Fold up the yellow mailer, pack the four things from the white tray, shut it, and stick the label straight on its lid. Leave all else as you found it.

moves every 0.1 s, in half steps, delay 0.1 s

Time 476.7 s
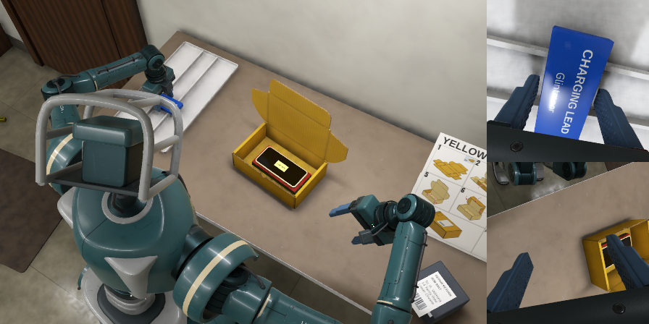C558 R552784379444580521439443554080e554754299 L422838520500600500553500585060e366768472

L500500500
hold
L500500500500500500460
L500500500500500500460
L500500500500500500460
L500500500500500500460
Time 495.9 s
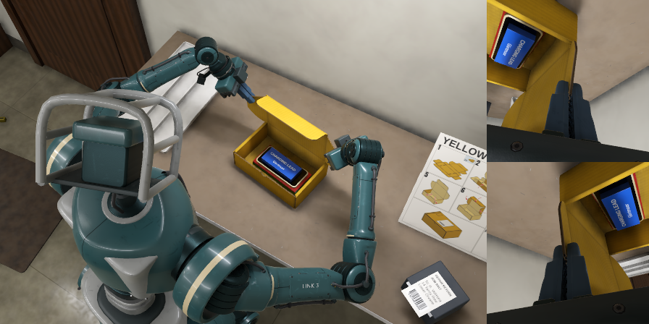C558 R553799441482583553410508457002e553778343 L498798489556582490529492595002e399777476

R481502492508544500500 L492504482501454494500
R481504492510542500500 L494504482501456494500
R481504492510542500500 L494506482499456494500
R481504493510544502500 L496506483499456494500
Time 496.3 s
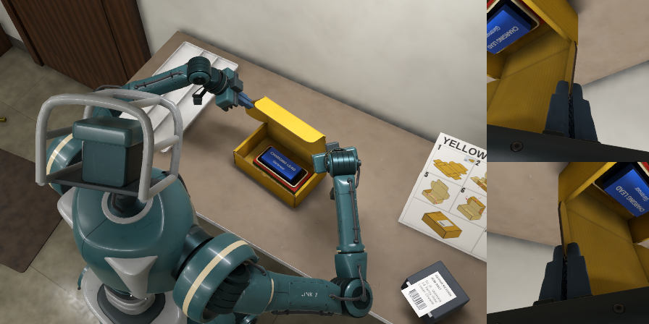C558 R549799439501579561401511488002e551782336 L497799484561578510497490599002e393781474

R482504496510544502500 L497506485499456494500
R484504496510544502500 L499506485499454494500
R484504498510544502500 L499506485497454493500
R484504498512544503500 L499506485497454493500
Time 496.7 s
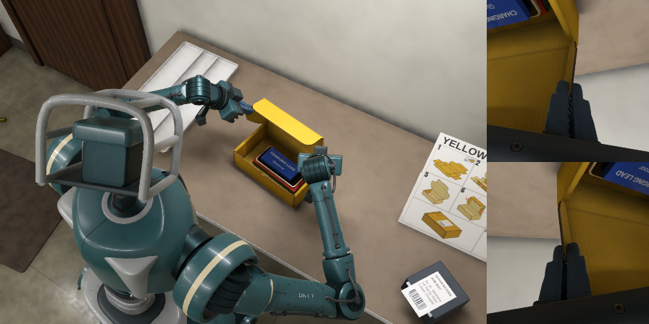C558 R545800438520575563403509520002e548788336 L497800480560574530465491593002e393786471

R484504500512544503500 L501508486497454493500
R485504501511544505500 L501508486498454491500
R487504501511544505500 L503508486498456491500
R487506501514542503500 L501510488498458489500
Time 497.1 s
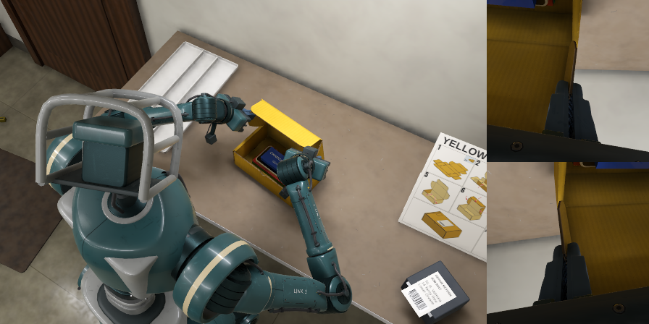C558 R541801439540570559415504553002e540796343 L498801476553570549434497575002e402794465

R486510497517536498500 L497514487503464486500
R486514491520526492500 L493520486510472484500
R485522484526516484500 L485526484519482480500
R485528478530508478500 L479532485526490477500e450522476
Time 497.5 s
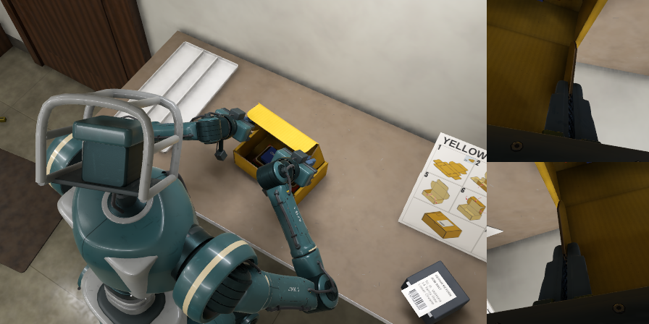C558 R537804438555558560427498568002e534802341 L497803472552557563422503562002e402800459

R485532476531502474500 L477536486532496477500e440518478
R488534474529500472500 L478538489534498477500e442516476
R491536477529500472500 L480540489534500477500
R492536480527498473500e483510449 L481538492532500479500
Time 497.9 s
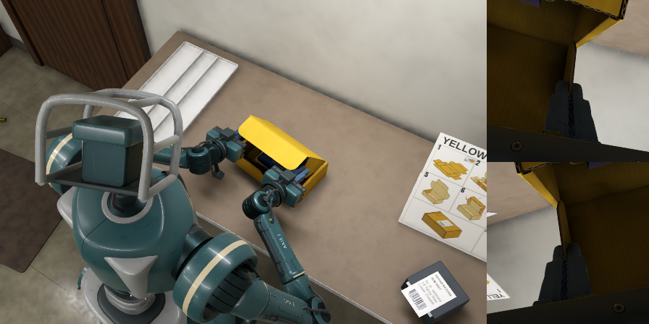C558 R534810434563534570426498567002e531805330 L494809469560534572423503563002e392803455

R493530484522498478500e488506464 L485532494524498483500
R496524489516500485500 L488524497519498490500
R499514494 L493514503509496496500
R501508496502502499500
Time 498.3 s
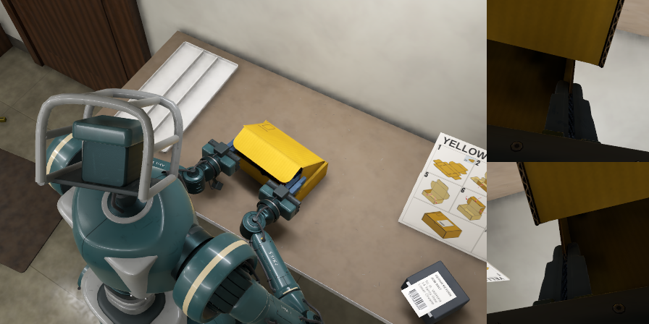C558 R532815431565514575425499566002e528807322 L492815466565514575424501565002e385805451

R503504497 L497504505
hold
L497504505500496502518
hold
hold
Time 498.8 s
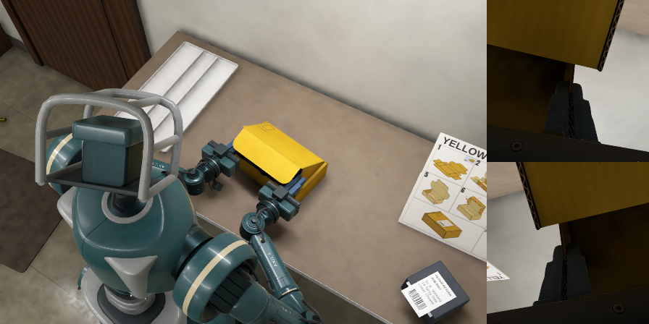C558 R532815431565514575425499566002e527807322 L491815466565514575424502565003e385805451

L501502502500498500500
L499500498
L485498484500500502500
L472494469501502504504
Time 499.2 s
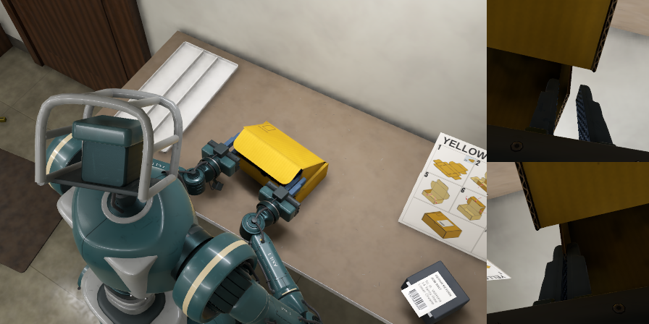C558 R533815431565514574425499566002e527807322 L491815467563514576423502564020e385806451

L468484462500510510500
L471478465498518518513e466474521
L482470479493526529500e471456545
L494464492491534537517e480440561
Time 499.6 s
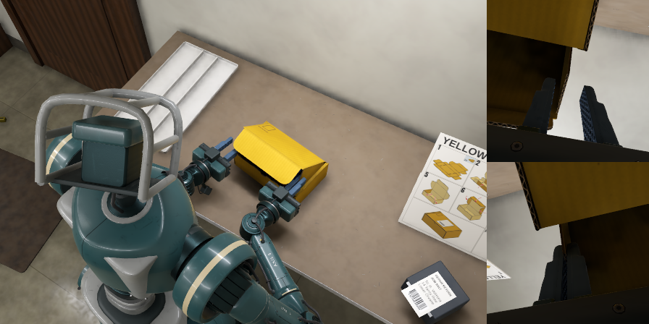C558 R533815431565514574425499566002e527807322 L485812460567519571428496569033e379803452

L500460500490538541500e485426571
L501460502490540543517
L501458504488542544500
R500502500 L501458504488542544517
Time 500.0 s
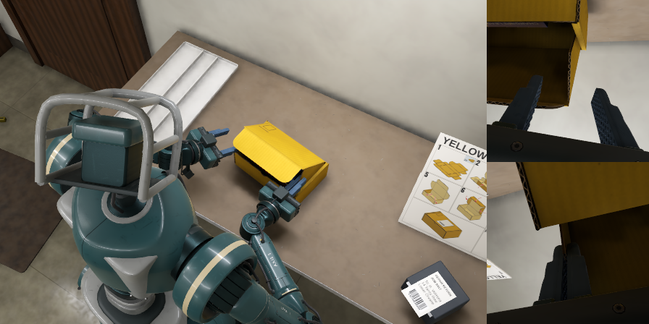C558 R533815431566514574425499566002e527807322 L483805459574544550451484586059e376789465

L501458504488542544500
L504462501488542544512
L515472495488540544500
L531484489488542544505
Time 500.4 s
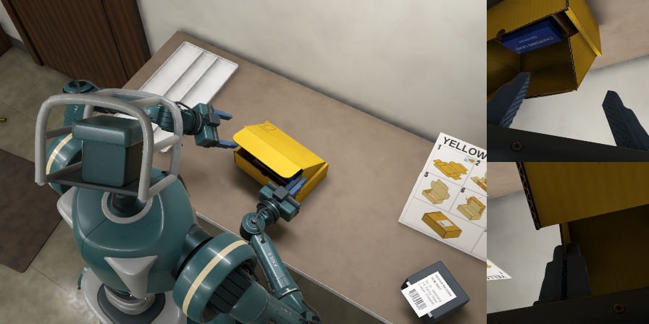C558 R533815431566514574425499566002e527807322 L484796460564574521491481598084e382769478

L550498481487542546500
L561508477488542544505
L568514475488540544500
L566512474488540544505
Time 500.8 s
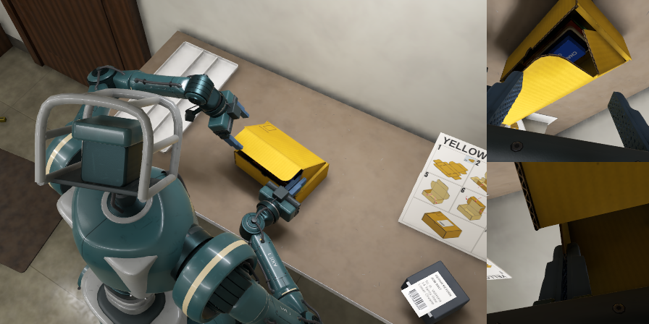C558 R533815431566514574425499567002e527807322 L493796457543590500522490597094e400765481

L566510474488542544500
L563510478490542543505
L560512481490538541500
L552516481491532537500
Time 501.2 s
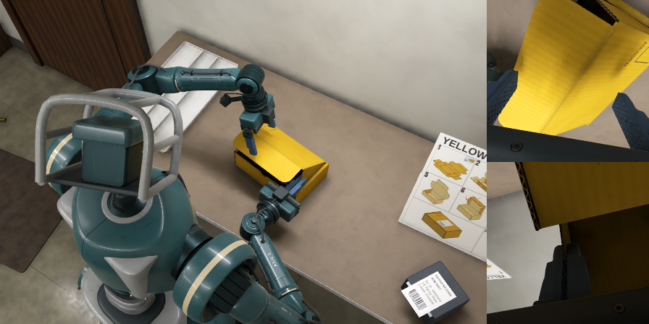C558 R533815431566514574425500566002e527807322 L506798452508598484550510586104e430760475

L536522486494524527500
L521530489496516516500
L506536493501508506500
L497538493
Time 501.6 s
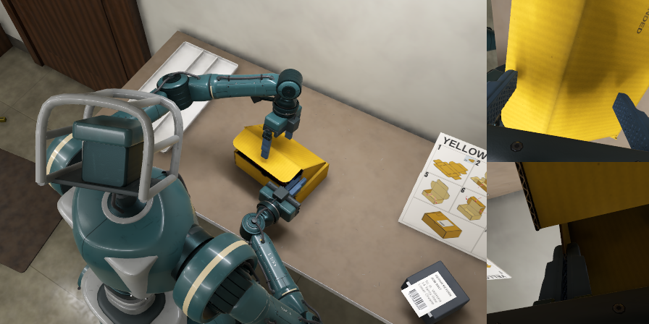C558 R533815431566514574425500566002e527807322 L514802449484596479562526574104e448757464

L497530497
L497522497
L498512500
hold
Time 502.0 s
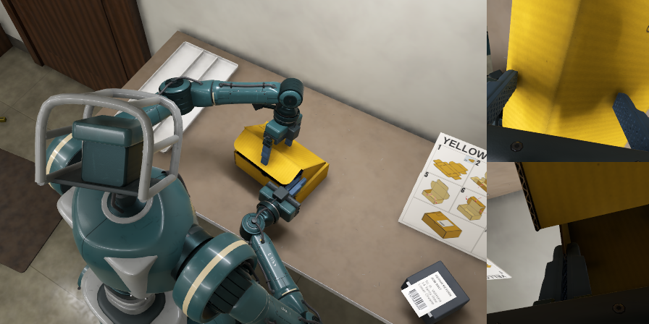C558 R533815431566513574425499566002e527807322 L514808448483597480563526573104e448760464

hold
R500500500500500502518
hold
hold
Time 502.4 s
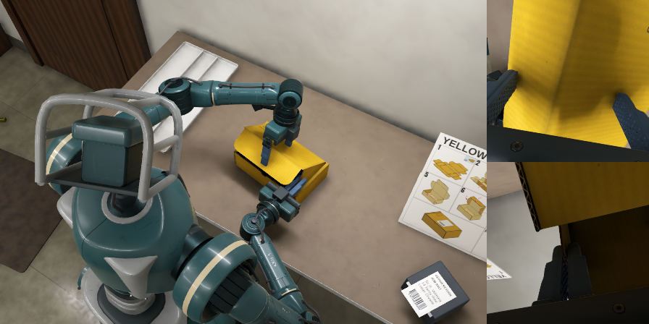C558 R533815431566514574425499566012e527807322 L514808448483597481563525574104e448760464

hold
R500500500
R489498487500498500500
R477494468498496500504
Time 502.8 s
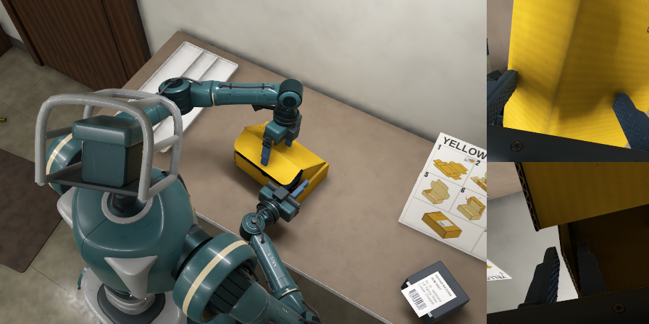C558 R533815431566514574425499566020e527807322 L514808448483597481563525574104e448760464

R476492451492490498500
R485492443484482496515
R507494444476470496500e565422425
R530496450468460497511
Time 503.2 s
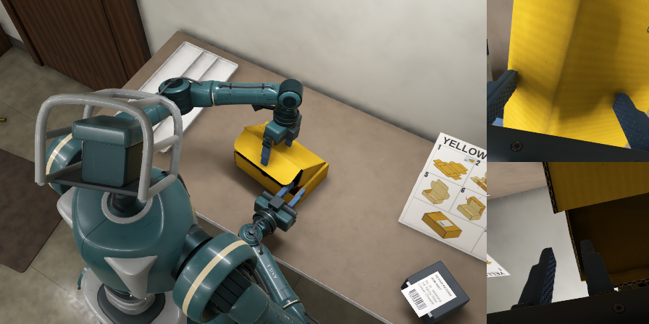C558 R528814420558519579419505558035e534799308 L514808448483597481563525573104e448760464

R540496462462454497500
R536498478460450497509
R530498495462452497500
R523498507464458498500
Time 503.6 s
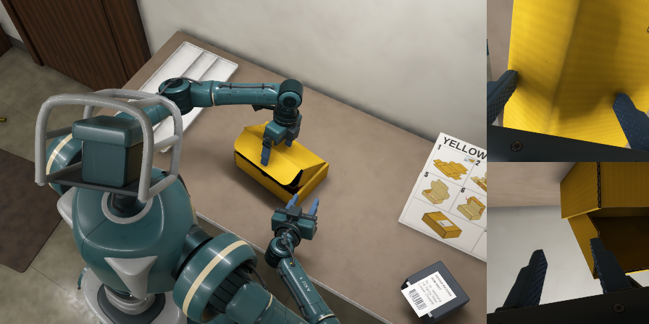C558 R535813413534538586406518529052e546778299 L514808448483597481563525573104e448760464

R517498514466460498509
R513500515467462499500
R513500515470464497509
R513498515470464497500
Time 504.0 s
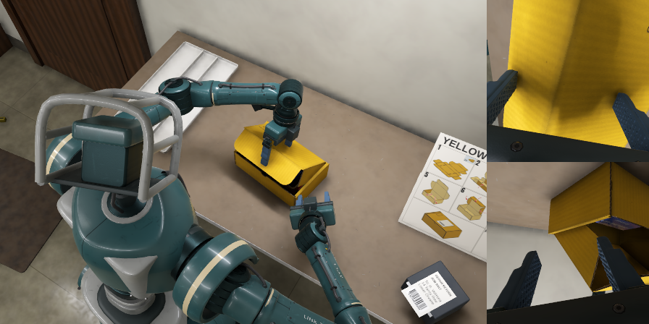C558 R539813416509559580403523495061e553763301 L514808448483597481563525573104e448760464

R513498513469462499500
R515498514467460499509
R515498514464456498500
R517498514460452497512
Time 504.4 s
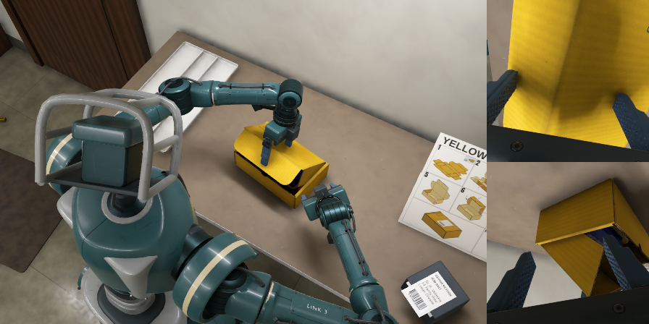C558 R543812419488577562410519460079e559755313 L514808448483597481563525573104e448760464

R517496514460452497500
R515494514464456498500
R512496509472466497500
R509498506482476498500
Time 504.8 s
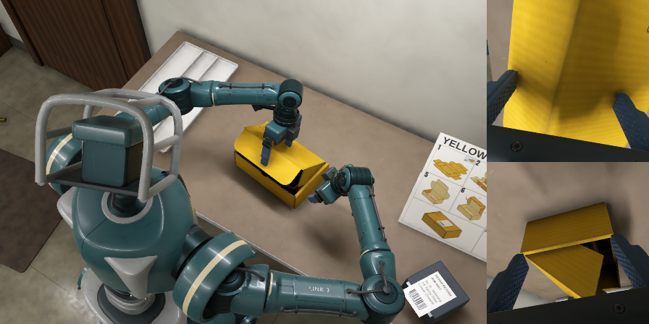C558 R547811422473591533429505429090e561753331 L514808448483597481563525573104e448760464

R506500501490488498500
R502500500
hold
hold
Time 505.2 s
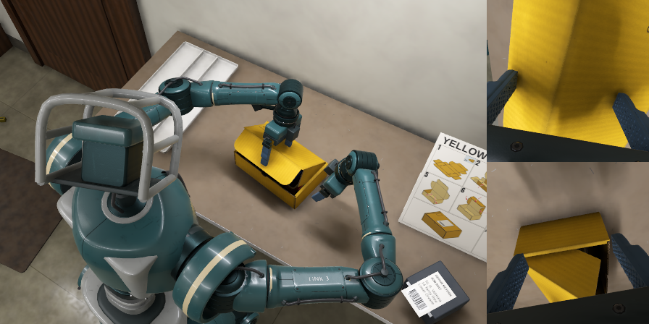C558 R548811422472593525435501424090e561753334 L514808448483597481563525573104e448760464

hold
hold
R502502500
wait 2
R497504505
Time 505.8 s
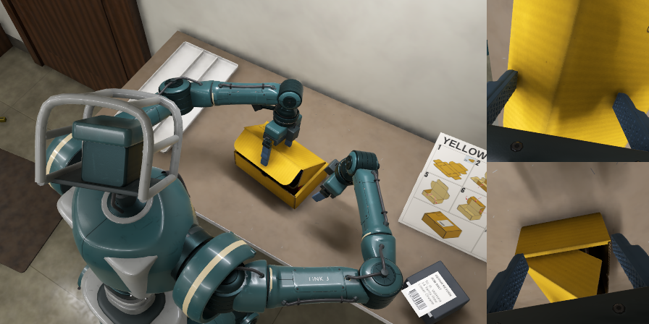C558 R548811422472593525435501424090e561753334 L514808448483597481563525573104e448760464

R483520529500500502500
R469536552500502502500
R465544560e490518561
R472544551500502500500e489514555
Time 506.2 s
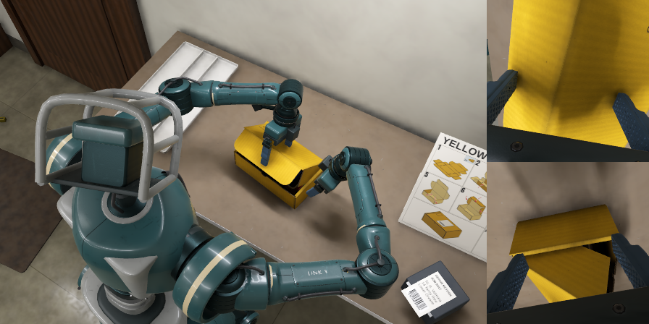C558 R543816429471593525434500424090e560755340 L514808448483597481563525573104e448760464

R483540529
R494536509
R502532500
R502526499 L500504500500500498493
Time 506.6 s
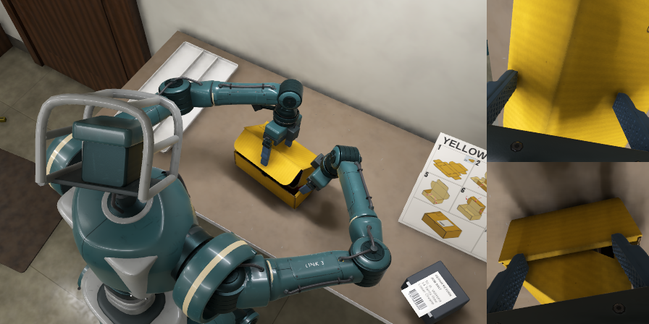C558 R540824435471593525434500425090e559758347 L514808448483597481563525573104e448760464

R500520498 L501508502508500494500
L503514505513502489486
L504518507518502486500
L504518507518500484485
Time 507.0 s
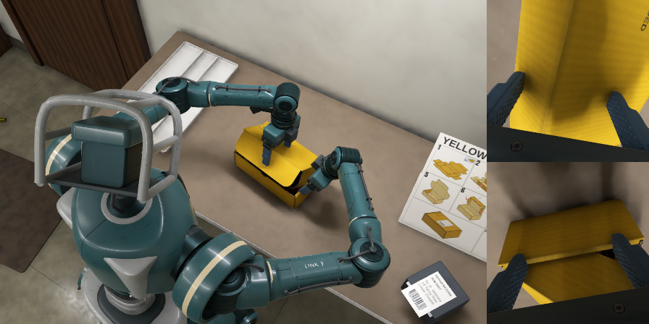C558 R540824435470592525434500425091e558759347 L514810448490599488565516574087e446761465

L508516510521500482500e480498516
L508516510520500484485
L508516510518500484500
L504518507518500486500
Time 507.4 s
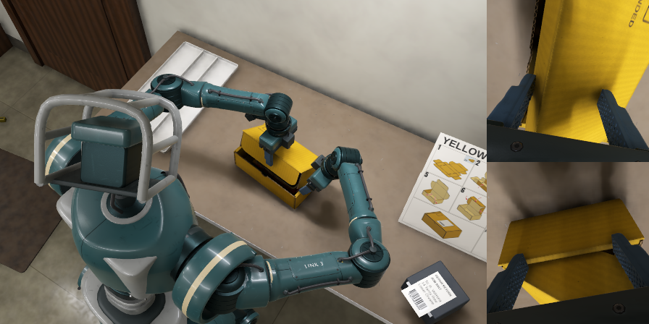C558 R540824435470592525434500425091e558759347 L515813449504600504566495575066e441762468

L503520507518498484500
R500520498 L500524502521498482500
L498524500521500482500
L498526500520500484500
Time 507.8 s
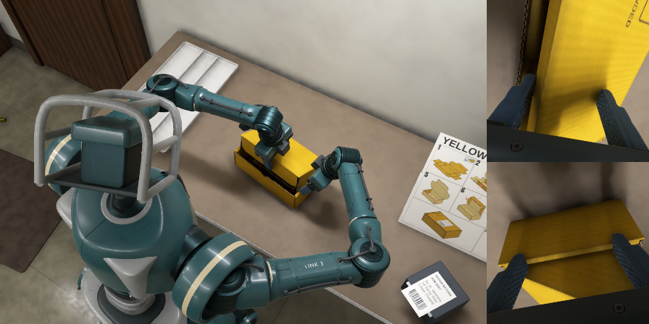C558 R540824435470592525434500425091e558759347 L515817449514598515565479573066e438763470

L498524500518498486500
L498522501513498489500
L500514502502500499500
L498508500491500510506
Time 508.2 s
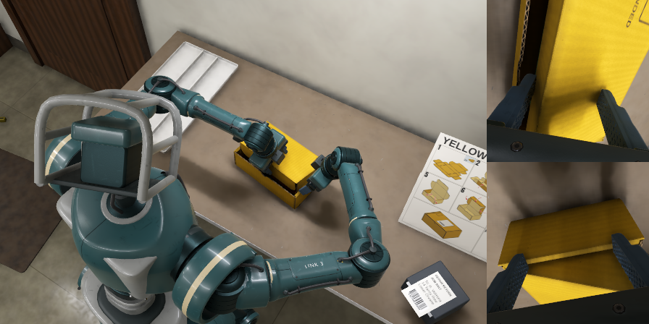C558 R540824435470592525434500425091e558759347 L514820448523594526562465570067e436766471

L496504499481500518500
L497504497474500523500
L497502497472500522500
L497502495474500523500
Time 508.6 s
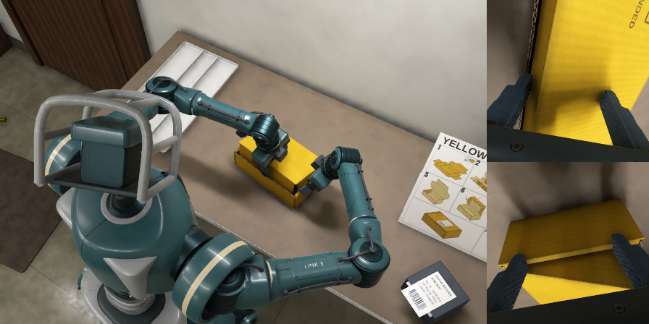C558 R540824435470592525434500425091e558759347 L513820447512598514565482573074e437765470

L497504495477500519500
L495502495482500514503
hold
hold
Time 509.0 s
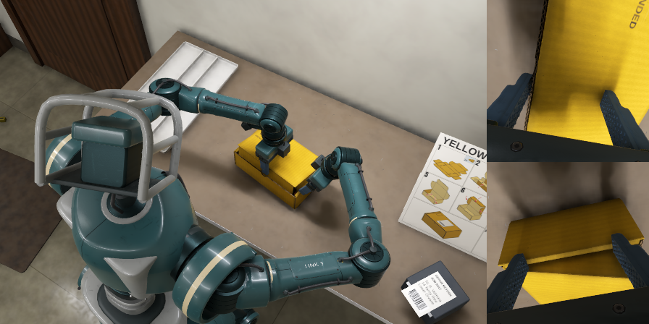C558 R540824435470592525434500425091e558759347 L513819447501600501566498575077e440765468

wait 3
L499504498497498503505
L495506495497498503518
L492506492
L494508492500500502515
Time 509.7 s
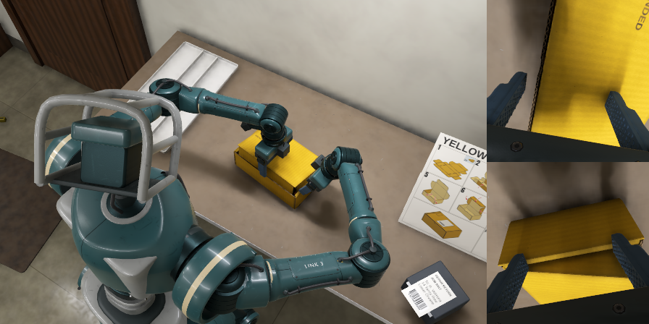C558 R540824435470592525434500425091e558759347 L512819446500600500566500575090e440765468

L495512495
L495516495
L495520495
L497524495
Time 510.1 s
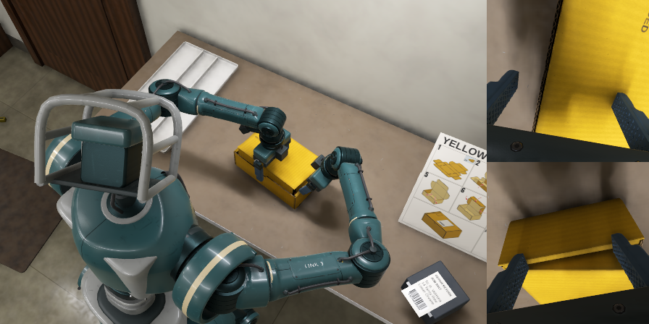C558 R540824435470592525434499425091e558759347 L511822445501600501566499575101e439767468

R502520499 L499524498
L499522498
L499520498
L499516498498500501500
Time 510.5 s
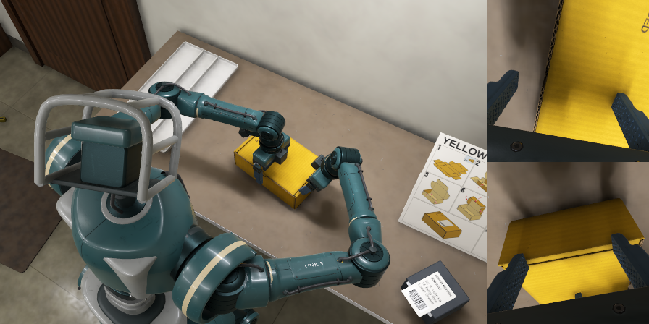C558 R540824435470592525434499425091e558759347 L511825444501600501566499575101e439769468

L499512498
L499512498
hold
hold
R503500495 L494490501
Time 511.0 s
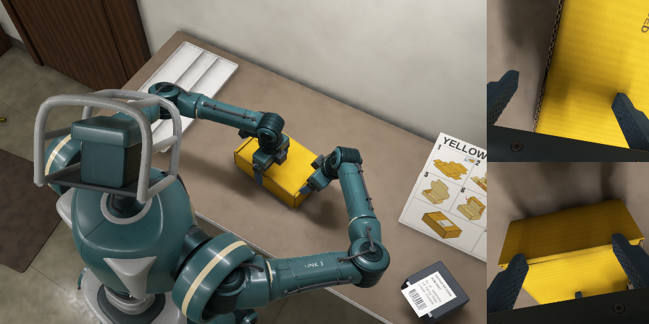C558 R540824435470592525434499425091e558759347 L511825444502600502566497575101e439769468

R506482491501502494500 L488470507495500503490e491480514
R510466482506502491500 L473452527498498501500
R517460473511502486494 L454448540500496502482
R525474463516502483500 L437460557498494501500
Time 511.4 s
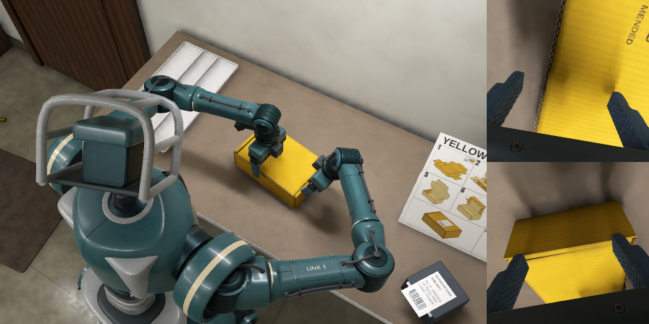C558 R543819431476593529433506426086e560756341 L505817449500600501565499576082e433764473

R529490455519504482500 L428472569498492500487
R530498450519504480500 L421476574500492500500
R530496450519504480493 L419476573500494500487
R530496452519504480500 L421476574500494502500
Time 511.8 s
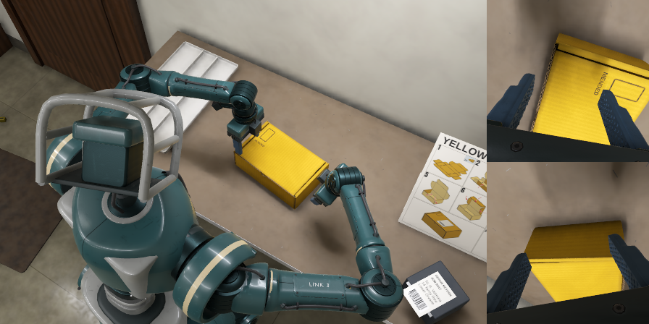C558 R549817421490590543434526430077e561755324 L489811464501600500561500579061e415762480

R530496452519504482500 L421478574500492502487e416478517
R530498450519504482500 L421478574500492500500e415474513
R532496450519504480494 L419478573502492500487
R530496450519504480500 L419478573502492500500
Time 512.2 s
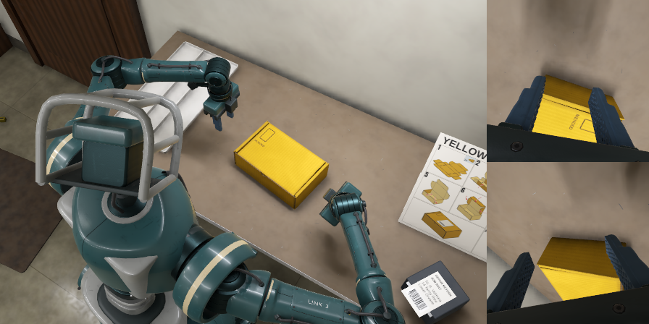C558 R555816412503584554436543436073e559754312 L474807478501600500557500582044e401758482

R530494452519502480500 L421476572500494500487
R530496450519504480500 L421476572500494500500
R530496450519504480493 L421478574500492502486
R530494450519504480500 L421478574500492502500
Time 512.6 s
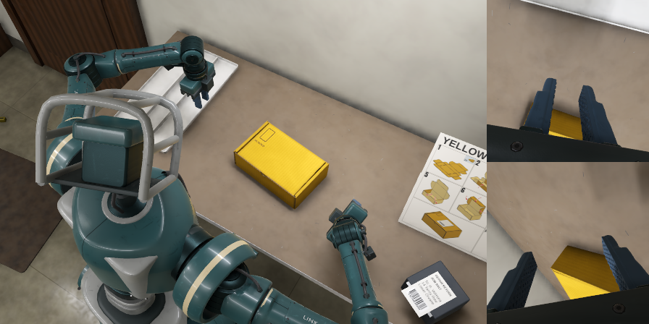C558 R562815400518573566443563446064e552751293 L455801495500600500552500586018e381754481

R530494452519504480500 L421478574500492500489
R530494452519504482500 L421476572502492500500
R527494455519502482496 L427478565502494500494e458480486
R521496462514502485500 L445484551500496500500
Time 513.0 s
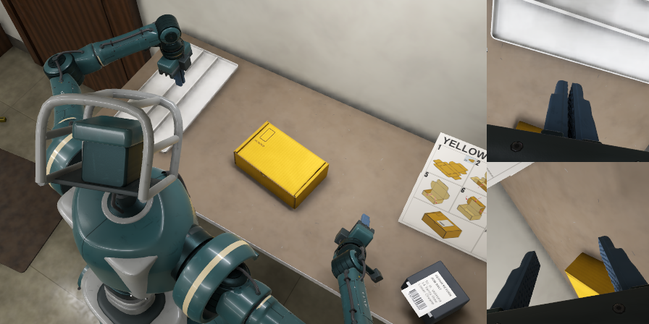C558 R568814390529560575452577458060e545746283 L438796510500600500547500588000e371750478

R514498475509502490500 L461490536500496500500
R507498487 L479496520
R503500497502500499500
hold
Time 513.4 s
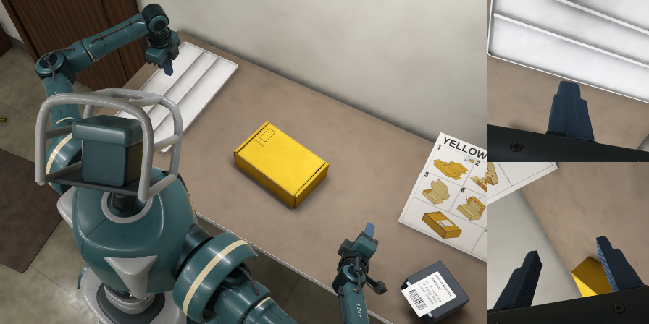C558 R570813386532555577455581462060e543744280 L433795515500600500545500589000e368749478

L500500500
hold
B500497496
B499490489
R500500498 B498483481
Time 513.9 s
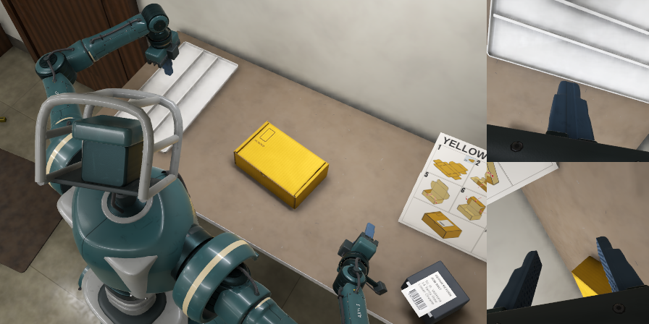C558 R570813386533555577455581462060e544745280 L434795515500600500546500589000e369749477

B497476475
B496472469
B495468465
B495466463
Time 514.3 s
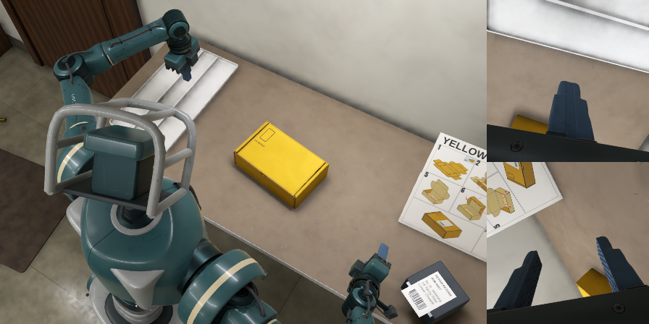C558 R578813369538555575453581465060e544744265 L451795508500600500552500585000e383749475

B495466463
B495467464
B495470467
B496474472
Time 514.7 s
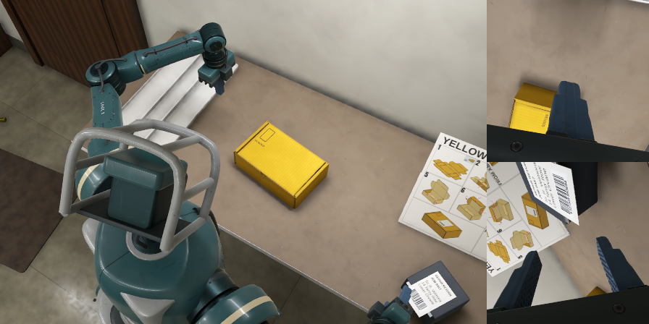C558 R588813339547555569449581471060e541744237 L479795491500600500562500579000e410749466

B497480478
B498486485
B499493492
hold
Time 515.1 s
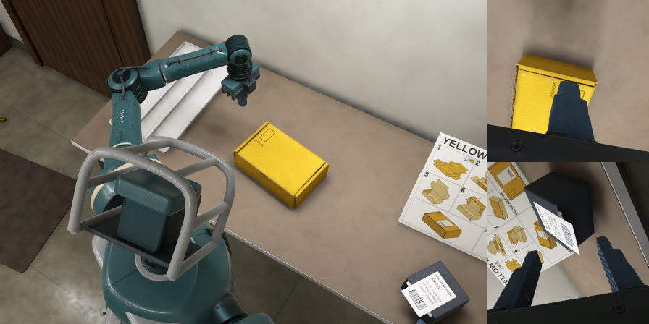C558 R592813324551555567447581474060e539744228 L491795483500600500566500575000e419749463

hold
hold
hold
R503506507506496493493
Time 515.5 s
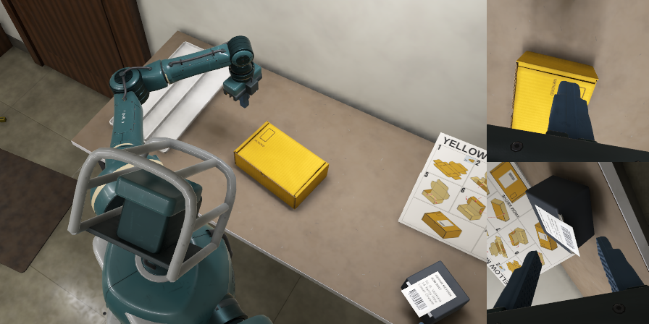C558 R592813323551555566447581474060e539744227 L492795482500600500566500575000e419749462

R505512515509494488500
R504518519512492484484
R503518521512490482500
R502520525515488481500
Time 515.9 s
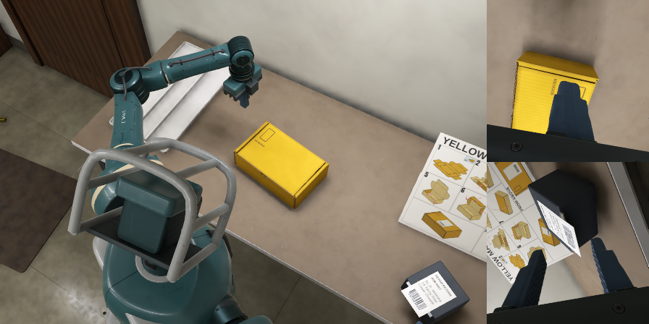C558 R593815326552547571454586477045e541747229 L492795482500600500567500575000e419749462

R504518528515488479500
R503520530518486477489
R506524536520486476500
R506524543518486477500
